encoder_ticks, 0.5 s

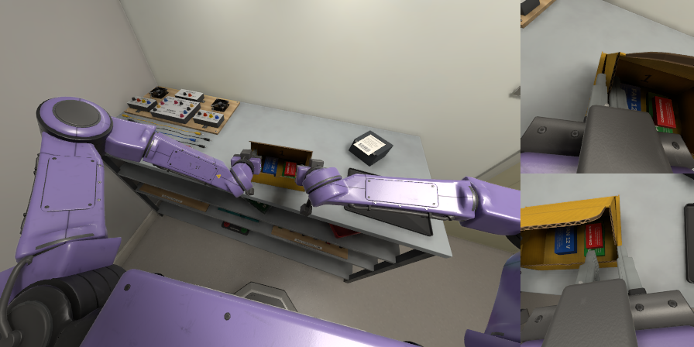R joints 98 37 76 126 -112 -92 121, 511 -56 1012, 75 8 -66, 10 -100 -1, 28. L joints 112 35 43 120 -143 -79 149, 583 147 969, 91 2 -41, 6 -100 7, 6. Torso joints 769. Base. Head 13 53. Camera 122 16 1476, 59 13 -80, 22 -98 0
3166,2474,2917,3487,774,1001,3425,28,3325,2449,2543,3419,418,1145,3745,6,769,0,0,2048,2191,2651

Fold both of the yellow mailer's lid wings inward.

3264,2410,3027,3355,1204,981,3367,28,3323,2449,2543,3419,414,1143,3749,0,769,0,0,2048,2190,2650
